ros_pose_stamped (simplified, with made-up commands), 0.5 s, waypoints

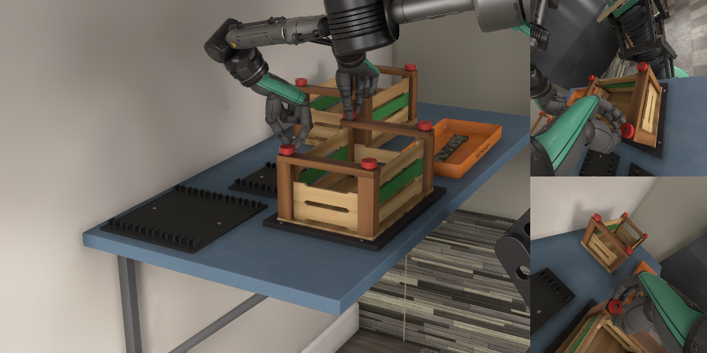R 520 -128 155, 1 1 -100, 21 -98 -1, 20, tips 9 28 124, 24 63 125, 5 63 124, -10 43 56, -22 42 51. L 521 113 159, 1 -2 -100, 74 67 -1, 0, tips 7 -44 120, 24 -61 126, 6 -57 125, -10 -41 64, -21 -39 58. Base. Camera -285 1435 667, 51 -79 -35, -84 -54 -3
right_pose: {position: {x: 0.5199, y: -0.1284, z: 0.1547}, orientation: {x: -0.994, y: -0.107, z: -0.006, w: 0.007}}
right_gripper: {position: 0.0204}
right_thumb: {thumb_x: 0.0093, thumb_y: 0.0277, thumb_z: 0.1240}
right_index: {index_x: 0.0240, index_y: 0.0631, index_z: 0.1248}
right_middle: {middle_x: 0.0048, middle_y: 0.0631, middle_z: 0.1236}
right_ring: {ring_x: -0.0100, ring_y: 0.0432, ring_z: 0.0556}
right_little: {little_x: -0.0218, little_y: 0.0418, little_z: 0.0510}
left_pose: {position: {x: 0.5206, y: 0.1126, z: 0.1587}, orientation: {x: 0.406, y: 0.914, z: -0.008, w: 0.007}}
left_gripper: {position: 0.0001}
left_thumb: {thumb_x: 0.0072, thumb_y: -0.0440, thumb_z: 0.1198}
left_index: {index_x: 0.0241, index_y: -0.0608, index_z: 0.1258}
left_middle: {middle_x: 0.0059, middle_y: -0.0575, middle_z: 0.1249}
left_ring: {ring_x: -0.0098, ring_y: -0.0410, ring_z: 0.0635}
left_little: {little_x: -0.0214, little_y: -0.0394, little_z: 0.0576}
base: {forward: 0.0000, left: 0.0000, turn_left: 0.000}

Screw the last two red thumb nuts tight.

right_pose: {position: {x: 0.5210, y: -0.1277, z: 0.1700}, orientation: {x: -0.993, y: -0.117, z: -0.005, w: 0.006}}
right_gripper: {position: 0.0462}
right_thumb: {thumb_x: 0.0161, thumb_y: 0.0127, thumb_z: 0.1239}
right_index: {index_x: 0.0240, index_y: 0.0767, index_z: 0.1258}
right_middle: {middle_x: 0.0058, middle_y: 0.0781, middle_z: 0.1256}
right_ring: {ring_x: -0.0100, ring_y: 0.0412, ring_z: 0.0596}
right_little: {little_x: -0.0208, little_y: 0.0388, little_z: 0.0540}
left_pose: {position: {x: 0.5210, y: 0.1199, z: 0.1543}, orientation: {x: 0.403, y: 0.915, z: -0.004, w: 0.003}}
left_gripper: {position: 0.0094}
left_thumb: {thumb_x: 0.0151, thumb_y: -0.0329, thumb_z: 0.1240}
left_index: {index_x: 0.0230, index_y: -0.0576, index_z: 0.1246}
left_middle: {middle_x: 0.0059, middle_y: -0.0570, middle_z: 0.1247}
left_ring: {ring_x: -0.0099, ring_y: -0.0410, ring_z: 0.0637}
left_little: {little_x: -0.0213, little_y: -0.0395, little_z: 0.0578}
